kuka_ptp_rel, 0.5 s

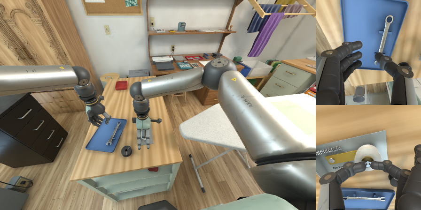R joints 102 10 -111 92 -70 11 2, 516 -13 53, 0 1 -100, -99 17 1, 7, tips 0 -13 128, 23 91 138, 0 12 130, -23 96 135. L joints 116 27 -130 86 -64 26 -141, 603 222 107, -1 -2 -100, -29 -96 2, 25, tips 0 23 145, 23 -21 146, 0 -21 147, -23 -21 147. Torso joints 653. Base. Head -11 42. Camera 138 -15 607, 73 -15 -67, -20 -98 0

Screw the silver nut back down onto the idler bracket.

R: PTP_REL {A1 0.08, A2 -0.08, A3 0.02, A4 0.06, A5 -0.09, A6 -0.30, A7 55.57}
R: GRIP(0.0)
R: SET_thumb({thumb_x 0.0, thumb_y 3.4, thumb_z -1.8})
R: SET_index({index_x 0.0, index_y -4.0, index_z 2.7})
R: SET_middle({middle_x 0.0, middle_y -4.9, middle_z -3.7})
R: SET_ring({ring_x 0.0, ring_y -7.9, ring_z 4.8})
L: PTP_REL {A1 0.03, A2 -0.03, A3 0.00, A4 -0.06, A5 -0.04, A6 0.07, A7 -0.04}
L: GRIP(26.0)
